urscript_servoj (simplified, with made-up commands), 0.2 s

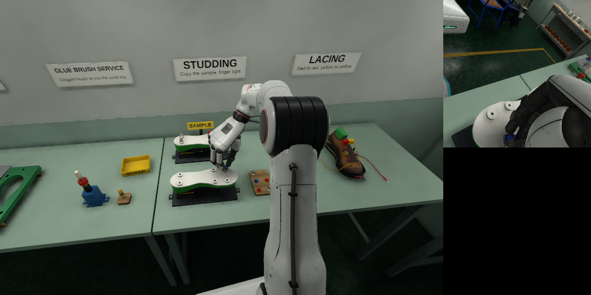R joints 12 32 84 -4 106 -165, 586 -10 149, 0 0 -100, -38 93 0, 4, tips 21 56 176, 33 83 178, 9 78 178, -14 59 85, -30 57 77. Torso joints 538. Base. Camera 24 137 761, 73 -17 -67, -22 -97 0
servoj([0.2078, 0.5632, 1.4616, -0.0619, 1.8433, -2.8860])
rq_move(248)
set_thumb([0.021, 0.056, 0.176])
set_index([0.033, 0.083, 0.178])
set_middle([0.009, 0.078, 0.178])
set_ring([-0.014, 0.059, 0.085])
set_little([-0.030, 0.057, 0.077])
set_torso([0.538])
set_base([0.000, 0.000, 0.0000])

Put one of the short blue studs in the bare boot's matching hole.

servoj([0.2078, 0.5609, 1.4603, -0.0645, 1.8474, -2.8865])
rq_move(255)
set_thumb([0.020, 0.058, 0.176])
set_index([0.033, 0.082, 0.177])
set_middle([0.009, 0.075, 0.176])
